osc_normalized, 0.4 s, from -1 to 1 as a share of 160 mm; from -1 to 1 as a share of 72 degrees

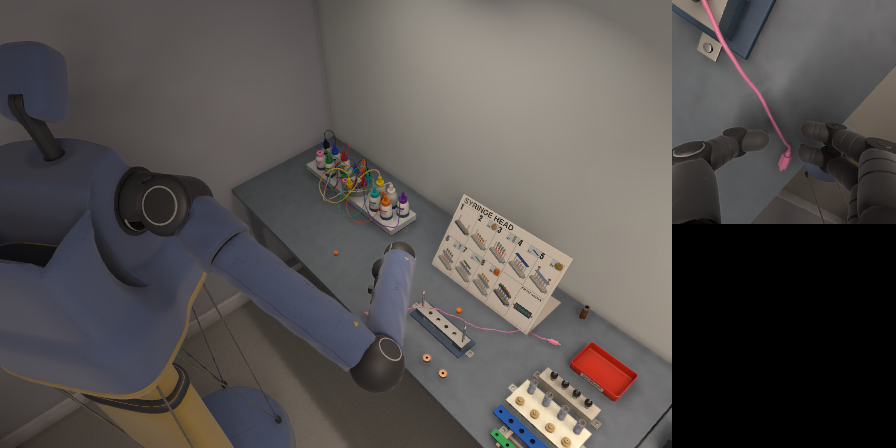R 324 -639 22, 4 8 -100, -98 17 -3, 34, tips 0 -29 158, 15 28 160, -15 28 160. Base. Camera -585 -845 1402, 67 24 -70, 23 -97 -10

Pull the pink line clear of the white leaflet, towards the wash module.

[0.102, -0.161, 0.357, 0.003, 0.017, -0.184, 0.55, 0.000, 0.000, 0.000, 0.000, 0.000, 0.000, 0.000, 0.000, 0.000, 0.000, 0.000, 0.000]
